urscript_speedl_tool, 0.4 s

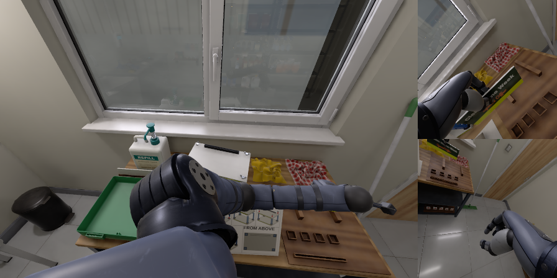R 479 448 -361, 0 100 0, 67 0 74, 7, tips 15 31 125, 16 62 125, 6 44 75, -9 41 66, -21 39 59. L 449 590 336, -1 100 5, -33 4 -94, 0, tips 17 -41 125, 20 -55 127, 5 -52 124, -12 -49 122, -27 -50 109. Base. Head 72 39. Camera 831, 0 63 78, 100 0 0

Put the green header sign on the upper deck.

speedl(in_tool([0.000, 0.000, 0.000, 0.00, 0.00, 0.00]), a=5) # right
rq_move(237) # right
set_thumb([0.000, 0.000, 0.000]) # right
set_index([0.000, 0.000, 0.000]) # right
set_middle([0.000, 0.000, 0.000]) # right
set_ring([0.000, 0.000, 0.000]) # right
set_little([0.000, 0.000, 0.000]) # right
speedl(in_tool([-0.108, -0.174, -0.145, 0.01, -0.03, 0.06]), a=5) # left
rq_move(255) # left
set_thumb([0.000, 0.000, 0.000]) # left
set_index([0.000, 0.000, 0.000]) # left
set_middle([0.000, -0.002, 0.003]) # left
set_ring([0.000, 0.000, 0.000]) # left
set_little([0.000, 0.000, 0.000]) # left
set_base([0.000, 0.000, 0.000])
set_head([0.00, 0.00])
